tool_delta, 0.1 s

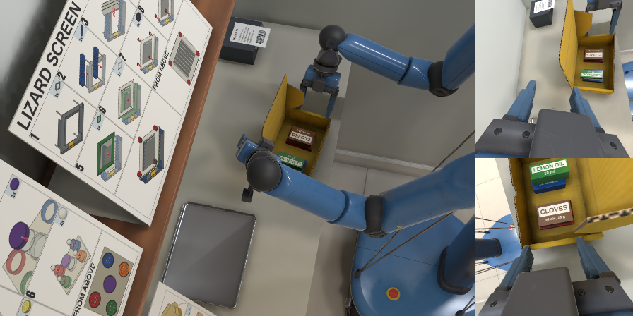R 175 1553 972, -18 87 -45, -93 0 36, 77. L 1 1359 741, -8 72 69, 85 41 -33, 60. Base. Camera 2506, -3 89 46, 100 3 0

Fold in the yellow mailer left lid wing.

R493500510500500500499 L459511512495516496500 B500500500
